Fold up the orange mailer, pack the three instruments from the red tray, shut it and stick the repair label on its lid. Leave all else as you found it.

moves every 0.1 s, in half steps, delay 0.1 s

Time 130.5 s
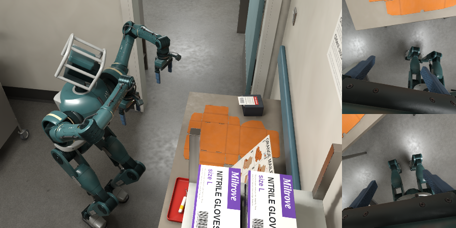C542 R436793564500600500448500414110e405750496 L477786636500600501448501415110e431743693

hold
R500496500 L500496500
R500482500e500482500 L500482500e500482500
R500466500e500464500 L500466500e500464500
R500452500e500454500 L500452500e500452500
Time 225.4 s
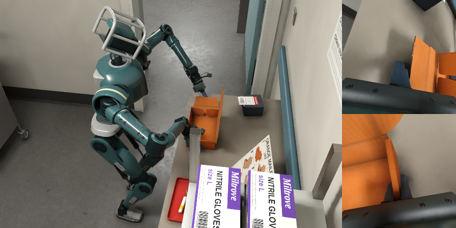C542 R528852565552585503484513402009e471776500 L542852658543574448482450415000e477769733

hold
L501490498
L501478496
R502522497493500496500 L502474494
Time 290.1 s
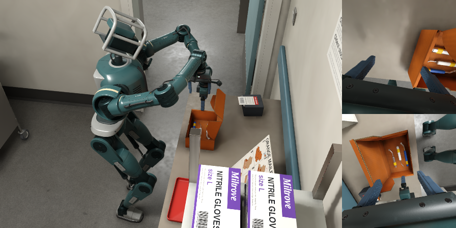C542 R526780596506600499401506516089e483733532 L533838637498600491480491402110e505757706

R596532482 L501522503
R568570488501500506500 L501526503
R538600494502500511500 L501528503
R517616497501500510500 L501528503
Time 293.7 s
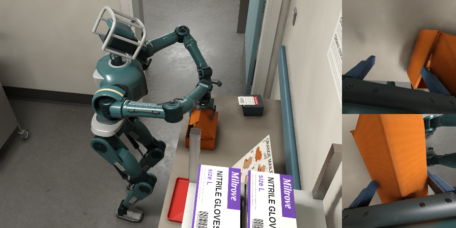C542 R527825595494600502402494517110e490757532 L533839637498599486479486403110e504759707

R494510501500498507496
R494510501
R492510502500500507496
hold
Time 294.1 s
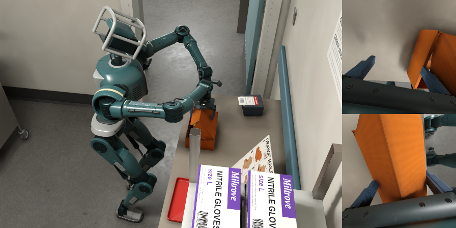C542 R527825595495600501402495517105e490757532 L533839637498599486479486403110e504759707

R492508502501498510496
R492508502501498510500
R491508503501498510496
hold
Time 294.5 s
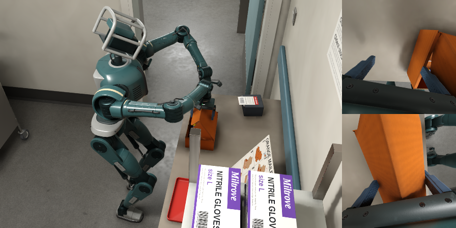C542 R528825595495600501402495517102e490757532 L533839636498599486479486403110e504759707

R491508503501498510496
hold
R488508504501498510496
hold
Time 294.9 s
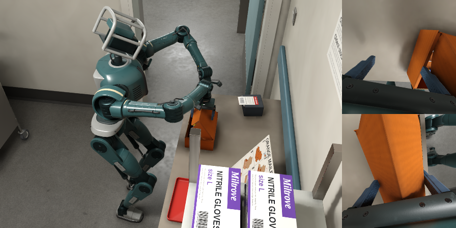C542 R528825595496600501402496517099e490757532 L533839636498599486478486403110e504759707

R489508505502496511496
R489508505
R487510506502496508496
R484520506498496496500
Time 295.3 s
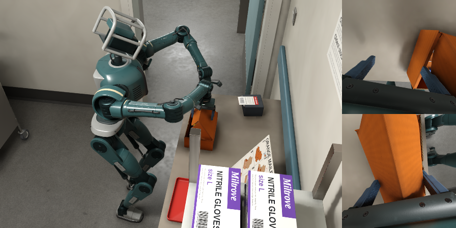C542 R528825594496600501402495518096e490757532 L533839636497599486478486403110e504759707

R478528507497496483496
R478530507497496483500
R481526507497496486496e498492496
R484524506498496492500e501496503
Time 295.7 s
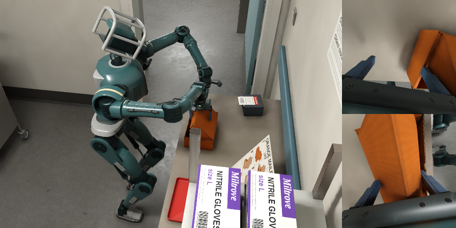C542 R526828595510599498402510518093e489755530 L533839636497599486478486403110e504759707

R484524506499496494496e500500500
R478520507501496506500
R476516508502496516505
R473516508503496524500
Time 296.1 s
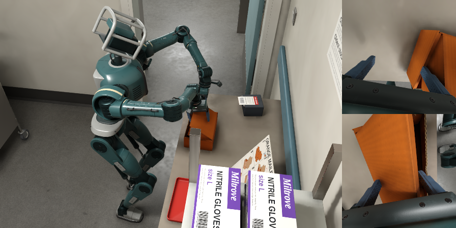C542 R524831595519598497403519517089e489754530 L533839636497599486478486403110e504759707

R478514507503498524513
R482516505503498524500
R493516503504498519500
R496522502503498514500
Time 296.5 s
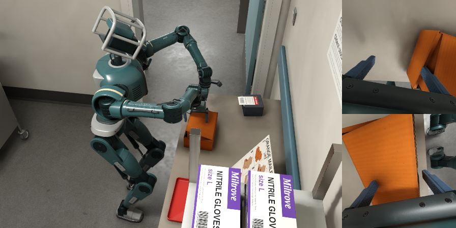C542 R520833596506600499402506517106e489757530 L533839636497599486479486403110e504759707

R499524502
R502524501
R503524502
hold
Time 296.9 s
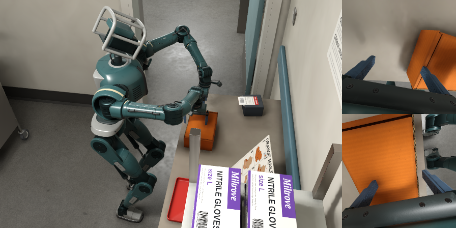C542 R519837596501600500401501517106e490760530 L533839636497599486479486403110e504759707

R502518501
hold
R502516501
hold
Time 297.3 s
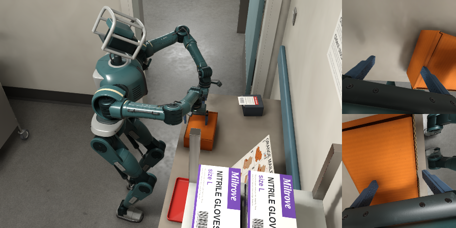C542 R519837596503600499401503517106e490760531 L533839636498599486479486403110e504759707

R500508500 L503514509
R499494497502498508496 L502504511511494498500
R499458490501500506500 L503492507507484493500e498482499
R499424476502502504496 L506480506501472488500e491480511
R497432443501502503496 L506470499494466484500e485482519
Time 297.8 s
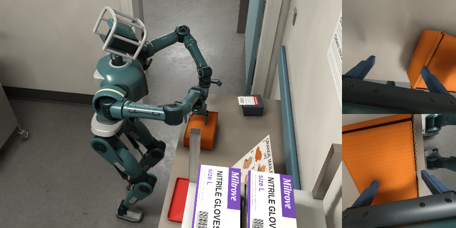C542 R520834595501600500401501517102e489758529 L534839637499599488483488402110e504758708

R496464408499502502496 L506470499491464484500
R496488391500502500496 L508474498491466484500
R495492389500502500496 L512474501488466485460
R493492387499502502496 L514476500488466485460
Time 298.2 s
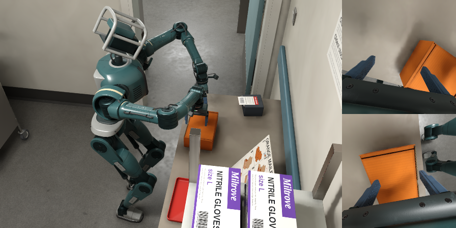C542 R519824579500600500402500518094e482753515 L535833637514598484506483402110e500755712

R493492387499500502496e441494427 L518482502488466485460
R495494389500500500496e439496433 L522488500488466485460
R496494398500502500496e442500442 L525490502488466485460
R496496435499502502496e463500466 L528492504488466485460
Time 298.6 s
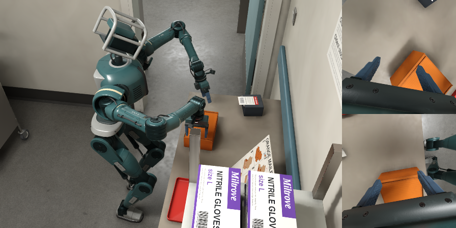C542 R518822555500600500402500519086e470752499 L538829637529594481527473408082e498755715

R498500474499500502496 L533496505488466485460
R501500498499500502496 L534498506488466485468
R502500501500500500496 L534498506490466486500
R500500500500500500496 L533498505490466486500
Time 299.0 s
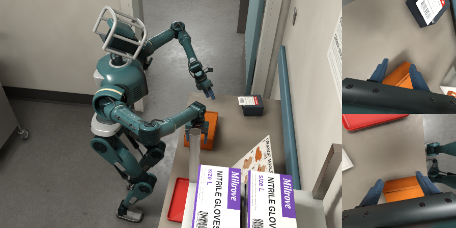C542 R518822547499600500402499519078e465752495 L545827638544588482545461420046e497756716

R500502500500500500496 L534498503488466485500
R502502501500500500496 L534496506488466485500
R500502500500500500496 L533496508488466485500
R500500500500500500496 L532496507489466483500
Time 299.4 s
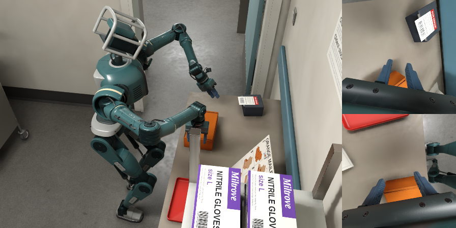C542 R518822547499600500402499519068e465752495 L553826639558581489559448438032e500760714

R500500500500500500496 L532498507489466483500
R500500500500500500496 L532498507488466485500e515510481
R500500500500500500496 L533496508488466485500e517508475
R500500500500500500496 L532496507488466485500
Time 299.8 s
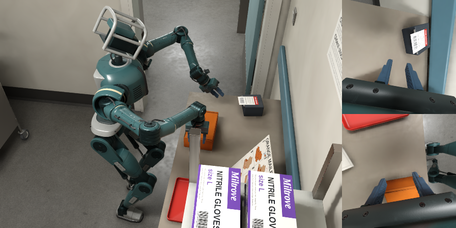C542 R518822547499600500402499519062e465752495 L559826640568574497565438456032e502762711

R500500500500500500496 L532496507488466485500
R500500500500500500496 L531496508488466485500
R500502500500500500496 L531498508490466486500
R500502500500500500496 L531498508490466486500
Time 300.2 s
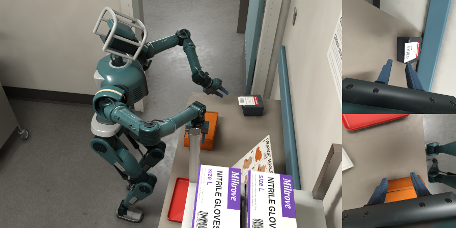C542 R518822547500600500402500519054e465753495 L566825642575566508566428478032e505764706

R500500500500500500496 L527496506490468486500
R499500502500500500496 L516498506492480490500
R500500500500500500496
R500500500500500500496
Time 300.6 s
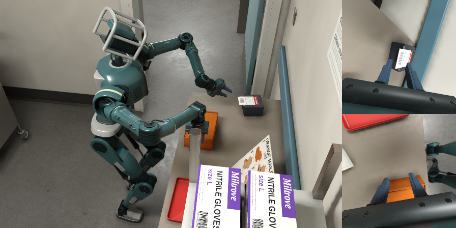C542 R518822547500600500402499519046e465753495 L571824643577560520562421497032e508767701

R500500500500500500496
R500500500500500500496 L504506501502500501497
R500500500500500500496 L527526499
R500500500500500500496 L553550497500498500500
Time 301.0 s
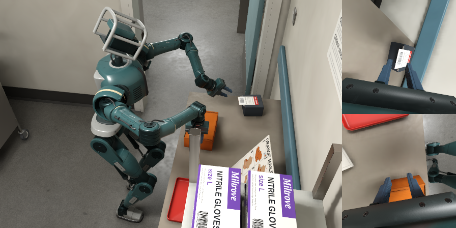C542 R518822547500600500402500519038e465753495 L571824644578560520561421497030e508767701

R500502500500500500496 L570558496
R500500500500500500496 L572552497
R500500500500500500496 L557536497
L540520498500500500471
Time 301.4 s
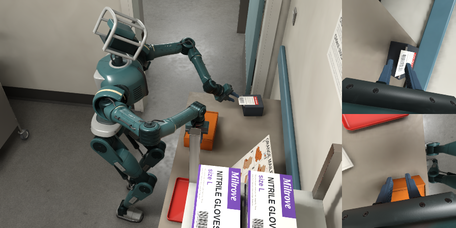C542 R518822547500600500402500519030e465753495 L584835643577560521562421498029e511773694

L521502497
L510488499
L506480499e500484500
L509476501
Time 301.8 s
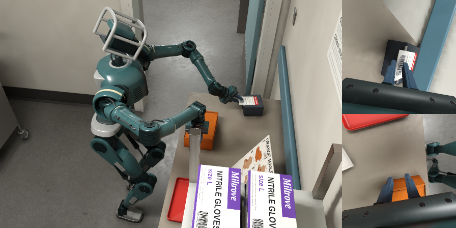C542 R518822547500600500402500519028e465752495 L589836643577560521562422497008e512773691

L509486501
L502500501499500502500
hold
hold
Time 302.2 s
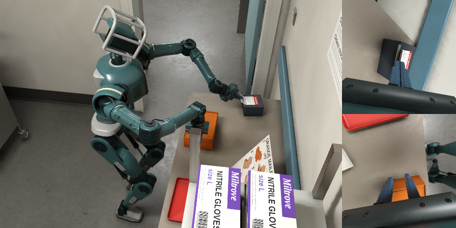C542 R518822547500600500402500519028e466752495 L590833643578559521561421497000e512772691

hold
L503498499
L504490501
L507478500
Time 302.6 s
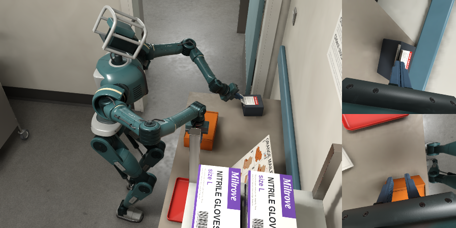C542 R518822547500600500402500519028e465752495 L590832643577560521562421497000e512772691

L512466501
L513460499
L507450500
L500442500
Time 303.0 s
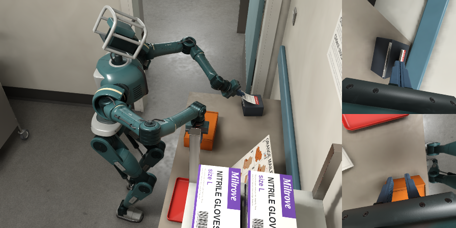C542 R518822547500600500402500519028e465752495 L592825643577560521562421498000e512769691

L493434500
L486436500
L488458499
hold
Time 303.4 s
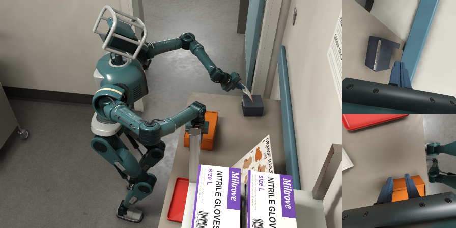C542 R518822547500600500402500519028e465752495 L591812643578560521561421498000e511763694

hold
hold
L466500475500504500500
L430500451500506500500e502490494
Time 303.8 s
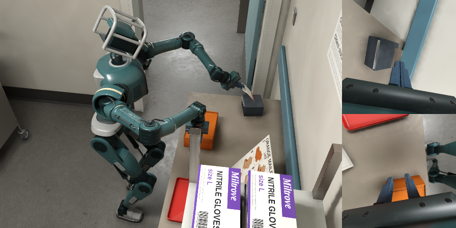C542 R518822547500600500402500519028e465752495 L588812641578560520562421497000e511762695

L411498436500506500500
L412500437500506500500
L412500437500506500500
L411500438502506501500
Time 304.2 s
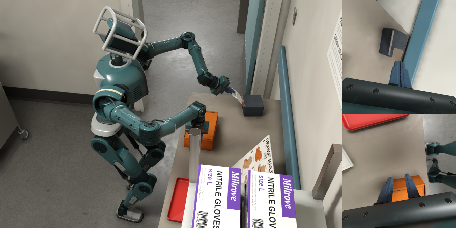C542 R518822547500600500402500519028e465752495 L572811630579560517561421495000e512761692

L412500437502506501500
L412500437500506500500
L411502438500508500500
L411500438500508500500e511486430
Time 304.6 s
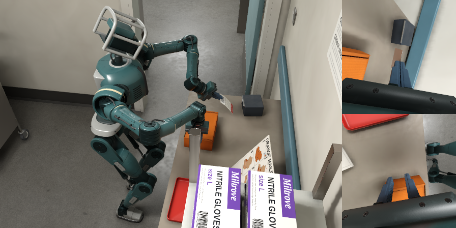C542 R518822547500600500402500519028e465752495 L551811615580559512560421491000e515762681

L412500437499506502500e507458418
L412498437500506500500e502442407
L410500437502506501500e492438396
L410500437502506501500e483434392
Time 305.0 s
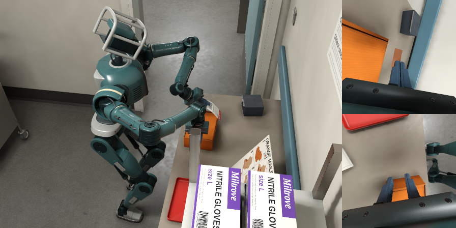C542 R518822547500600500402500519028e465753495 L535811603580559509560421489000e516755668

L411502438502506501500e475448394
L418500443499506502500e466458400
L448500463499504502500e476472438
L480500487
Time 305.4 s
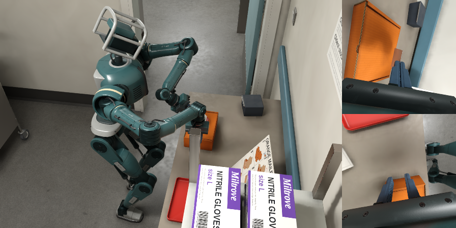C542 R518822547500600500402500519028e465752495 L518811591580559506560421486000e511743645

hold
hold
L514518500500504500500
R502500504500500500496 L525538502
